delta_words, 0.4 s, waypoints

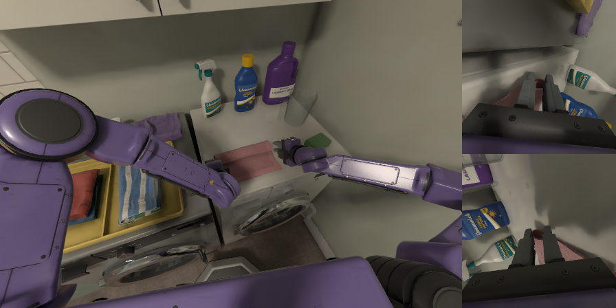R 195 528 452, -27 58 77, 18 81 -55, 19. L -76 528 357, -27 58 77, -19 -82 55, 17. Base. Head -8 52. Camera 564, 0 79 61, 100 0 0

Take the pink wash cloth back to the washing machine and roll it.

R left 14 up 25 away 2 tipnear 13 tipright 5 open 7 L right 9 up 25 away 11 tipnear 13 tipright 4 open 9 B500500500
